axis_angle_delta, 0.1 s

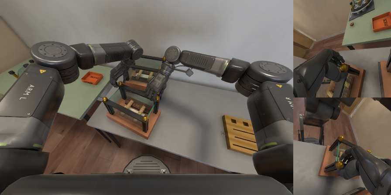R 418 -59 217, 0 0 -100, -69 72 0, 31, tips 15 23 124, 21 70 125, 4 69 125, -13 71 122, -28 73 109. L 537 164 217, 0 0 -100, 31 -95 0, 31, tips 15 -24 124, 21 -70 126, 4 -70 126, -13 -70 122, -28 -72 109. Base. Head 0 51. Camera 71 -1 655, 62 0 -79, 0 -100 0

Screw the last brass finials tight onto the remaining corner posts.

right position: 0.0 0.0 -0.1; gripper: 2.2; thumb: 0.0 0.6 0.0; index: 0.0 -0.4 0.0; middle: 0.0 -0.5 0.0; ring: 0.0 -0.6 0.0; little: 0.0 -0.5 0.0
left position: -0.1 0.0 -0.1; gripper: 2.1; thumb: 0.0 -0.5 0.0; index: 0.0 0.6 0.0; middle: 0.0 0.6 0.0; ring: 0.0 0.6 0.0; little: 0.0 0.5 0.0
base: 0.0 0.0 0.0
head: 0.1 0.0
